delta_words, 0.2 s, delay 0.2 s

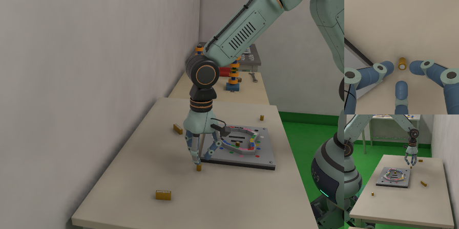R 80 435 693, 2 100 0, -99 2 -13, 25, tips 0 -21 147, 18 10 147, -18 10 147. Base. Camera 484, 0 40 92, 100 0 0

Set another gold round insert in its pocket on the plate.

R left 2 down 11 away 1 tipleft 1 close 1t500500500i500500500m500500500 B500500500
